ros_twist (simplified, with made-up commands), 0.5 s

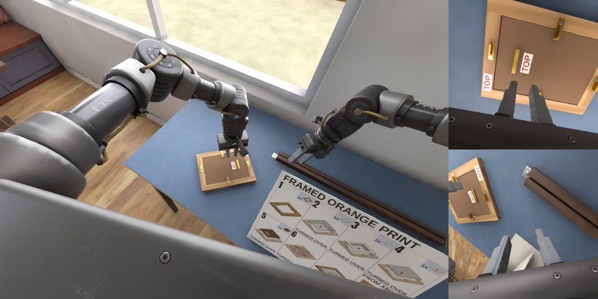R 530 -148 129, -18 36 -91, 42 -81 -40, 42. L 538 98 57, 0 0 -100, -44 90 0, 21. Base. Camera 118 19 745, 53 14 -84, 26 -97 0

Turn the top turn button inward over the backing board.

right_twist: {linear: {x: 0.000, y: 0.000, z: 0.000}, angular: {x: 0.00, y: 0.00, z: 0.00}}
right_gripper: {position: 0.042}
left_twist: {linear: {x: -0.024, y: -0.136, z: -0.008}, angular: {x: 0.00, y: 0.00, z: 0.01}}
left_gripper: {position: 0.024}
cmd_vel: {linear: {x: 0.000, y: 0.000}, angular: {z: 0.000}}
